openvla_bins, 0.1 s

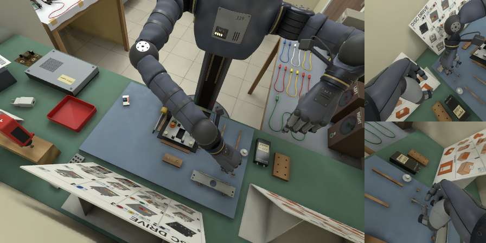R 152 141 713, -6 44 90, 92 37 -12, 6, tips 18 32 107, 18 63 108, 6 43 74, -10 40 66, -21 39 60. L 296 8 547, -10 54 84, 60 -64 48, 15, tips 15 -26 124, 15 -68 126, 7 -44 74, -10 -40 66, -21 -39 60. Camera 708, 10 -53 -84

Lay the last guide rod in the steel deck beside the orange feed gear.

129 133 133 128 127 127 17 128 128 128 128 128 128 128 128 128 128 128 128 128 128 128 128 128 128 128 128 128 40 128 128 128 128 128 128 128 128 128 128 128 128 128 128 128
